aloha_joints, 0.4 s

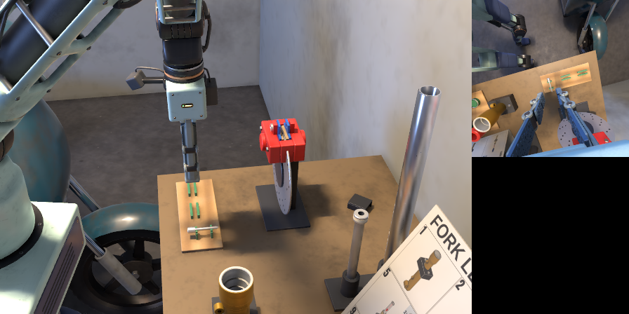R joints -83 -43 -110 129 -57 50 89, 311 -231 182, 0 0 -100, 98 20 0, 30. Torso joints 401. Base. Camera -498 -380 810, 80 7 -60, 8 -100 -1
[-1.450, -0.745, -1.919, 2.254, -0.988, 0.874, 1.560, 0.22, 0.401, 0.000, 0.000, 0.000]

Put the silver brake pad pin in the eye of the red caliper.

[-1.621, -0.858, -2.167, 2.298, -1.248, 0.721, 1.767, 0.22, 0.401, 0.000, 0.000, 0.000]
